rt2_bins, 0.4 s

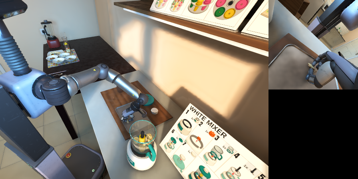R 291 -385 10, -1 0 -100, -56 83 0, 3, tips 14 27 90, 16 48 91, 6 37 62, -8 34 55. Base. Camera -191 -677 726, 70 35 -62, 44 -90 -1

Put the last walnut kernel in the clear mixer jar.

0 127 128 143 129 127 126 255 127 130 128 127 126 128 128 128 126 128 128 125 128 128 128
